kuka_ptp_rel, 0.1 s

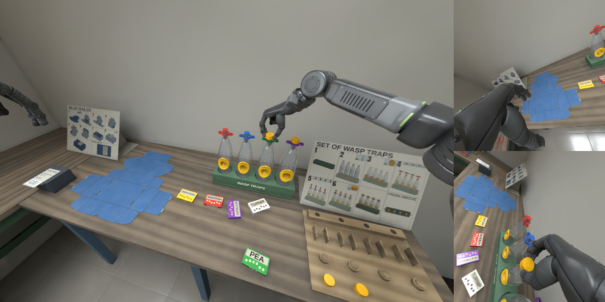R joints 107 36 -97 70 109 -61 -12, 602 -159 341, 0 0 -100, 71 71 0, 24, tips 16 28 124, 24 66 125, 7 67 125, -10 43 56, -22 42 51. L joints 109 78 -60 102 86 -105 27, 376 442 481, -1 0 -100, -99 -10 1, 86, tips 15 4 124, 24 -97 125, 6 -97 126, -10 -40 66, -21 -39 60. Torso joints 359. Base. Head 0 36. Camera 83 4 646, 81 0 -59, 0 -100 0

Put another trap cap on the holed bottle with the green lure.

R: PTP_REL {A1 0.17, A2 -1.28, A3 0.55, A4 -2.90, A5 0.74, A6 -1.24, A7 -1.50}
R: GRIP(9.2)
L: PTP_REL {A1 -0.82, A2 0.18, A3 -0.12, A4 1.83, A5 0.09, A6 1.84, A7 0.17}
L: GRIP(86.4)
